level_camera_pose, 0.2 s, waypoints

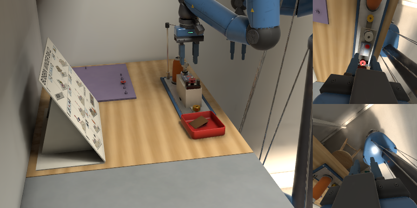R 318 568 1736, 0 100 0, 98 0 -19, 33. L 102 502 1499, 0 100 0, 99 0 16, 37. Base. Camera 1480, -1 41 91, 100 3 0
R579642684500600500598500481033 L525625625500600500599500516037 B500500500

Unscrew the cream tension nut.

L524625634500600500599500516037
